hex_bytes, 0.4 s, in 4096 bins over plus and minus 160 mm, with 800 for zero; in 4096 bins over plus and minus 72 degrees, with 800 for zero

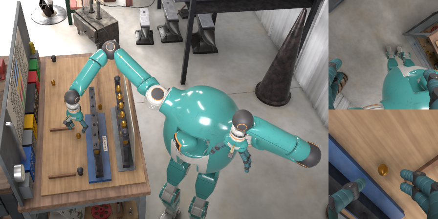R -368 1506 1233, -1 100 1, -90 -2 44, 55, tips 0 -37 145, 12 35 147, -12 35 146. L 322 1170 829, 0 100 0, -89 0 45, 126, tips 0 75 145, 12 -74 147, -12 -74 147. Base. Camera 2446, 4 73 68, 100 -6 0

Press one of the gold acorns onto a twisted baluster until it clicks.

7FF7F69B4800800800C498008B58058007567F180075C802800800800800800800000800800800800800800800800800800800800
